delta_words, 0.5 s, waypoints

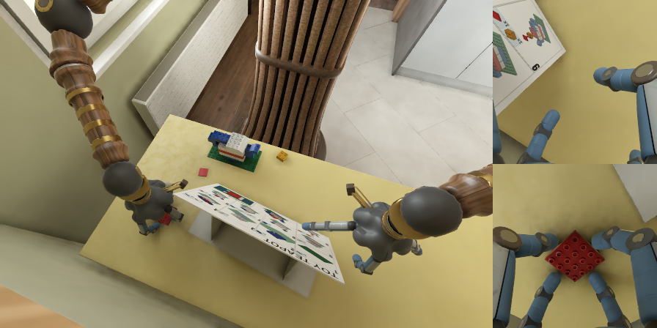R -285 773 213, 0 100 0, -35 0 -93, 70, tips 0 -45 179, 45 0 179, 0 45 179, -45 0 179. L 302 665 108, 0 100 0, 22 0 97, 76, tips 0 48 179, 145 0 159, 0 -48 178, -146 0 158. Base. Camera 1493, 0 89 46, 100 0 0

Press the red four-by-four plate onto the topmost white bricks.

R right 0 tipaway 0 close 21t500512500i488500500m500488500r512500500 L right 0 close 1t500500499i502500498m500500500r500500500 B500500500
